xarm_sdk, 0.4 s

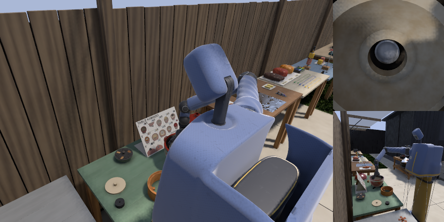R 591 -475 139, 0 0 -100, 91 40 0, 152, tips 0 -110 164, 15 106 168, -15 106 168. Base. Camera -228 479 1211, 62 -59 -51, -67 -74 3
arm.set_servo_cartesian([591.1, -474.6, 138.5, -179.8, -0.1, 113.9])
arm.set_gripper_position(850)
arm.move_thumb(0.0, -110.3, 164.5)
arm.move_index(15.2, 105.8, 168.5)
arm.move_middle(-15.2, 106.3, 168.2)
base.move(0.0, 0.0, 0.0)

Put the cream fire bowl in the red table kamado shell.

arm.set_servo_cartesian([591.5, -474.0, 131.2, -179.7, -0.1, 113.8])
arm.move_thumb(0.0, -85.8, 176.8)
arm.move_index(15.2, 86.6, 177.1)
arm.move_middle(-15.2, 83.8, 178.7)
base.move(-0.1, -0.1, 0.0)
